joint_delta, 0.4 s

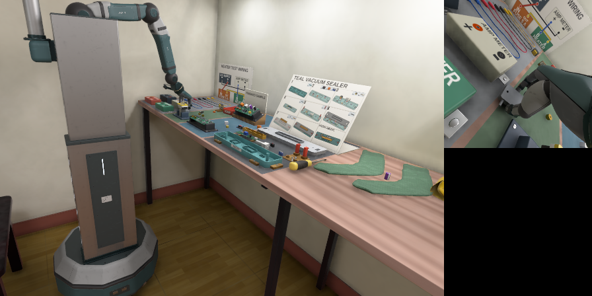R joints 80 75 90 -22 -2, 174 -571 20, -2 -1 -100, 20 -98 1, 20, tips 15 21 124, 15 69 125, 6 44 72. Torso joints 936. Base. Camera -1398 152 428, 78 -51 -36, -53 -85 6

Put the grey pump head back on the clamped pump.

R500450559464506485t501511498i501490498m500500496 B500500500
